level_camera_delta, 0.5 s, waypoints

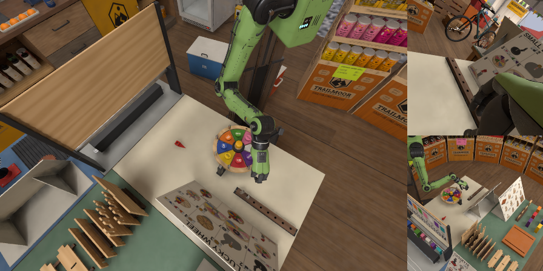R 177 762 212, -8 99 -10, 2 -10 -100, 30, tips 15 24 124, 24 70 125, 6 69 125, -10 40 66. Base. Camera 849, -6 89 46, 100 6 0

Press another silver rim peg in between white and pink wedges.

R461519412500513502499t500500500i500499500m500500500r500500500
